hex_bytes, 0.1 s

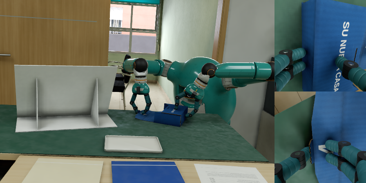R 45 426 1486, 7 100 -3, 94 -7 -32, 19, tips 0 -20 147, 12 16 146, -12 16 146. L 243 392 1411, -43 89 14, -84 -45 29, 45, tips 0 32 145, 12 -30 146, -12 -30 146. Base. Camera 447, 1 21 98, 100 -6 0

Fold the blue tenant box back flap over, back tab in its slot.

7FC81780685E7F07F4F82800800800800800800800800800800800800800800800C36800800800800800800800800800800800800
